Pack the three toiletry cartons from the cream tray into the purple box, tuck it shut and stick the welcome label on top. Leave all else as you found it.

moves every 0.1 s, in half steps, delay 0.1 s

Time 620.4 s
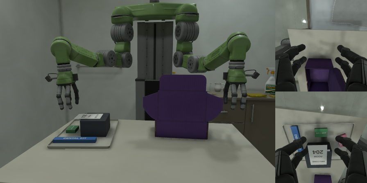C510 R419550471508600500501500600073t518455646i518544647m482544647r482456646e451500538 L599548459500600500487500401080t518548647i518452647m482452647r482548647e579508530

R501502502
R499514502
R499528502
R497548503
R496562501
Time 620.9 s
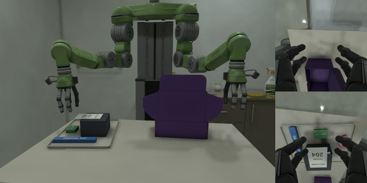C510 R419555471508600500501500600073t518455646i518544647m482544647r482456646e451501539 L599548459500600500487500401080t518548647i518452647m482452647r482548647e579508530

R496554501
R498536501
R501518502
hold
hold
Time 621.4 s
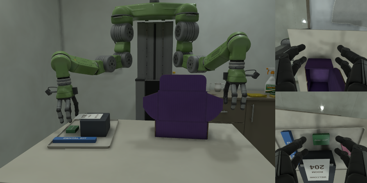C510 R418565471508600500501500600073t518455646i518544647m482544647r482456646e451507539 L599548459500600500487500401080t518548647i518452647m482452647r482548647e579508530

hold
R502508501
R505522503500498500500
R507536502
R509542502
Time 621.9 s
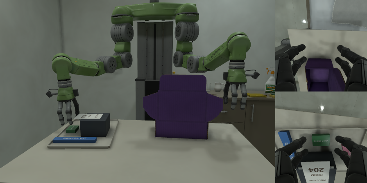C510 R419569471508600500501500600073t518455646i518544647m482544647r482456646e451509539 L599548459500600500487500401080t518548647i518452647m482452647r482548647e579508530

R509540502
R507532502t500503500i500497500m500497500r500503500
R503522503t500506500i500495500m500495500r500505500
R502512501i500495500m500495500r500505500
Rt500505500i500495500m500495500r500505500
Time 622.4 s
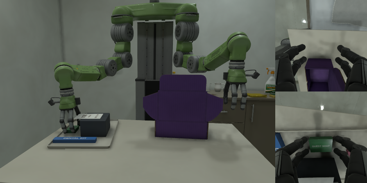C510 R420578471508600500500500600066t518460646i518541647m482541647r482459646e452513539 L599548459500600500487500401080t518548647i518452647m482452647r482548647e579508530

Rt500505500i500495500m500495500r500505500
Rt500505500i500495500m500495500r500505500
Rt500501500i500495500m500495500r500505500
Rt500501500i500497500m500497500r500502500
Rt500505499i500492499m500492499r500507499
Rt500510499i500487498m500487498r500513498
Rt500511498i500486497m500486497r500515497
R501496502r500514498
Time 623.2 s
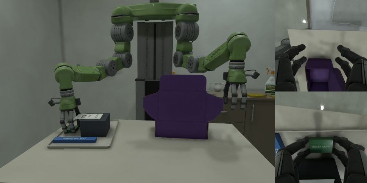C510 R420578471508600500500500600056t518464646i518536647m482536647r482464646e452513539 L599548459500600500487500401080t518548647i518452647m482452647r482548647e579508530

R499480502
R495458504
R487430506
R483410507
R505412505500510500500
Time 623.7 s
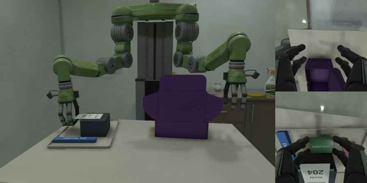C510 R419570472508600500501500600055t518465646i518536646m482536646r482465646e451510540 L599548459500600500487500401080t518548647i518452647m482452647r482548647e579508530

R535430505500520500500
R566460505500528500500
R588482503501534502500
R600494502501536502500
R601498504500538500500
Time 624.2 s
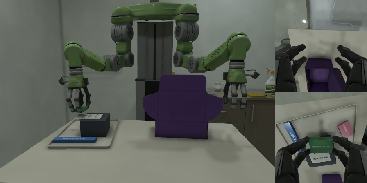C510 R433554473506600497524501597055t518465646i518536646m482536646r482465646e457507543 L599548459500600500487500401080t518548647i518452647m482452647r482548647e579508530

R599500504500538500500
R598500502499538498500
R598500500499536498500e531516514
R598500500498536499500e528512513
R598500500498538499500
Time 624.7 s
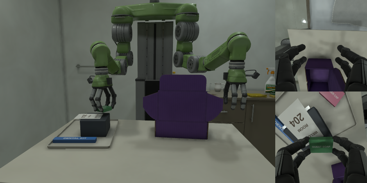C510 R460554473504600494556502583055t518465646i518536646m482536646r482465646e467513550 L599548459500600500487500401080t518548647i518452647m482452647r482548647e579508530

R598500500499538498500
R597498498498538499500
R596498496498536499500
R596500496497536497500
R596500495497538497500
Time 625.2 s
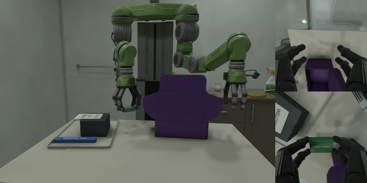C510 R487554472501600491581504558055t518465646i518536646m482536646r482465646e475517551 L599548459500600500487500401080t518548647i518452647m482452647r482548647e579508530

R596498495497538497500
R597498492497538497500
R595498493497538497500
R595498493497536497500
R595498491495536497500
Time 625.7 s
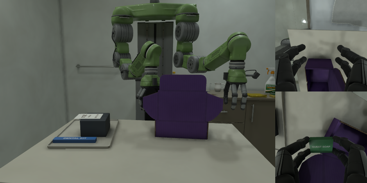C510 R511555471500599489596504529055t518465646i518536646m482536646r482465646e485519545 L599548459500600500487500401080t518548647i518452647m482452647r482548647e579508530

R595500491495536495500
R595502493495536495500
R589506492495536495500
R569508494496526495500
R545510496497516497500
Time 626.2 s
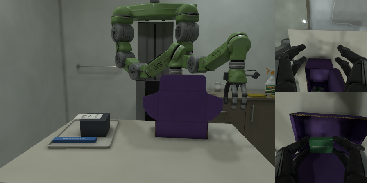C510 R540556468497599485600502492055t518465646i518536646m482536646r482465646e498518538 L599548459500600500487500401080t518548647i518452647m482452647r482548647e579508530

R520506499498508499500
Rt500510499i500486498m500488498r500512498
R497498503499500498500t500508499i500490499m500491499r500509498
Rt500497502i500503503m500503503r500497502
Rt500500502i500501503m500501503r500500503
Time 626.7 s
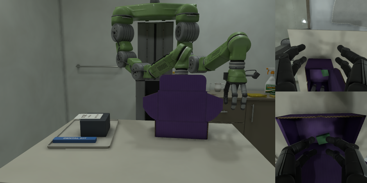C510 R544557467497599484599500487024t518479644i518518644m482518644r482482644e502518537 L599548459500600500487500401080t518548647i518452647m482452647r482548647e579508530

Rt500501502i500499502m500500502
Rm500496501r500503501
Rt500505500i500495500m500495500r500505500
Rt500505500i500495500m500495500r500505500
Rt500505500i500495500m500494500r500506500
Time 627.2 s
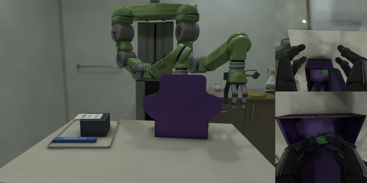C510 R544557467498599484599500487021t518481647i518518647m482518647r482483647e502518537 L599548459500600500487500401080t518548647i518452647m482452647r482548647e579508530

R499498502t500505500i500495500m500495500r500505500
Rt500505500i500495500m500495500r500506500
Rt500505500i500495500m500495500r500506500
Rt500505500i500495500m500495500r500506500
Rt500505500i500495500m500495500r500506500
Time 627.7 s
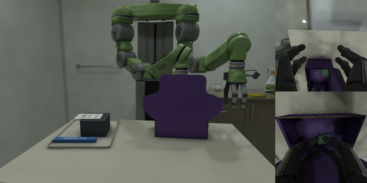C510 R544557467498599484599500487006t518489647i518510647m482510647r482491647e502518537 L599548459500600500487500401080t518548647i518452647m482452647r482548647e579508530

Rt500496500i500505500m500505500r500494500
R499502502500498500500t500489500i500512500m500512500r500487500
R498504501t500484500i500517500m500517500r500482500
R498508499502496499500t500483500i500518500m500518500r500481500
R499510496502492499500t500483500i500519500m500518500r500481500
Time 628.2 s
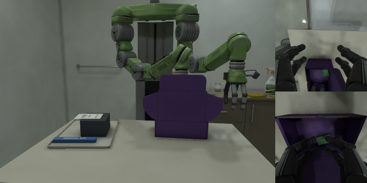C510 R544558467498599484599500488027t518478647i518521647m482521647r482479647e502518537 L599548459500600500487500401080t518548647i518452647m482452647r482548647e579508530

R499512498502492499500t500483500i500519500m500519500r500481500
R499512498502492499500t500486500i500515500m500515500r500485500
R497512497502492499500
R499512498502492499500
R499512498502492499500
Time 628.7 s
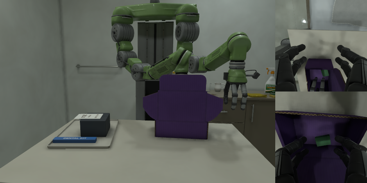C510 R544561466499599487600500496071t518456647i518543647m482543647r482457647e502519535 L599548459500600500487500401080t518548647i518452647m482452647r482548647e579508530

R499512498502492499500
R499512498502494499500
R497512497502494499500
R497512497502492499500
R499512498502492499500
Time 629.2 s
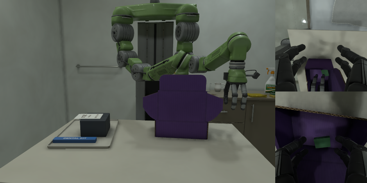C510 R544565464500599489600500503072t518456647i518544647m482544647r482456647e502519534 L599548459500600500487500401080t518548647i518452647m482452647r482548647e579508530

R499510498502492499500
R498510499502492499500
R497512497502494499500
R499512496502494499500
R499512498502492499500
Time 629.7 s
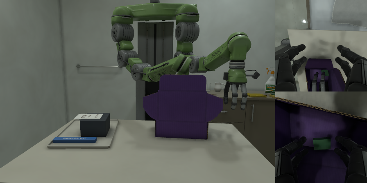C510 R545569463501600491600500510072t518456647i518544647m482544647r482456647e502519533 L599548459500600500487500401080t518548647i518452647m482452647r482548647e579508530

R500516500500492500500
R500520500
R499524502
R499526502
R499524502
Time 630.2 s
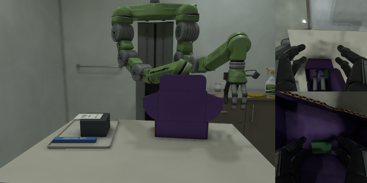C510 R545575463501600492599500514072t518456647i518544647m482544647r482456647e502520532 L599548459500600500487500401080t518548647i518452647m482452647r482548647e579508530

R498518501
R499510502
R499504502
hold
hold
Rt500504500i500496500m500497500r500503500
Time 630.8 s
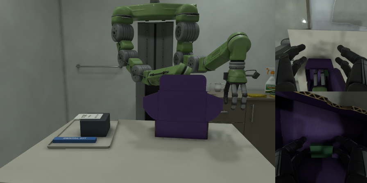C510 R545578463501600492599500514073t518456647i518544647m482544647r482456647e502521532 L599548459500600500487500401080t518548647i518452647m482452647r482548647e579508530

Rt500509500i500495500m500496500r500509500
R497500503500500500500t500505500m500496500r500504500
Rt500505500i500495500m500495500r500505500
Rt500503500i500495500m500495500r500504500
R498500501i500495500m500495500
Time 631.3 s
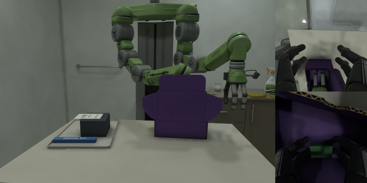C510 R545578463501600492599500514063t518462647i518541647m482540647r482462647e501521532 L599548459500600500487500401080t518548647i518452647m482452647r482548647e579508530

Ri500495500
Ri500499500m500499499r500502499
Rt500505499i500494500m500493499r500508499
Rt500509498i500489498m500488497r500513497
Rt500499500i500497500m500497500r500501500
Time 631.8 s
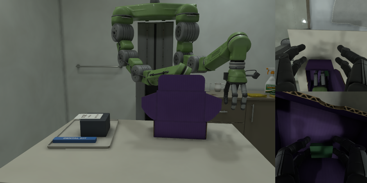C510 R545578462501600492599500514053t518468646i518537646m482537647r482465647e502521532 L599548459500600500487500401080t518548647i518452647m482452647r482548647e579508530

Rr500501500
Rt500495501m500497500
Rm500496500
Rt500499500i500503501r500503499
R499498502m500495500
R499494504r500504499
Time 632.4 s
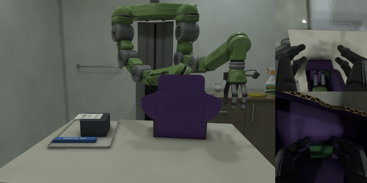C510 R545579462501600492599500514051t518466647i518533646m482537647r482463647e502521532 L599548459500600500487500401080t518548647i518452647m482452647r482548647e579508530

R500488506500502500500i500503501m500495499
R497484511500508500500i500501500m500495499
R496484516500518500500i500499500m500494499r500505500
R493490521502526499500
R494496522502530499500r500506499
